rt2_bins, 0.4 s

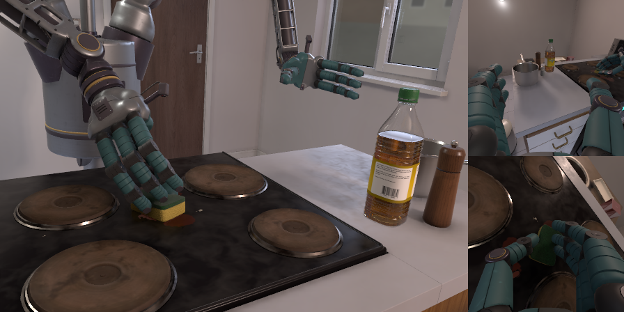R 888 -77 42, 68 26 -68, 65 -64 41, 31, tips 0 -32 232, 37 26 235, 0 27 235, -37 32 236. L 623 566 202, 93 -37 -7, -36 -93 3, 202, tips 0 120 232, 37 -117 234, 0 -117 234, -37 -117 234. Camera 1601 -365 371, -80 51 -31, 52 85 6

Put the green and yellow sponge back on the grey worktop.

0 90 153 127 127 130 127 220 128 128 128 128 128 128 128 128 128 128 128 128 129 128 128 128 128 128 0 128 128 128 128 128 128 128 128 128 128 128 128
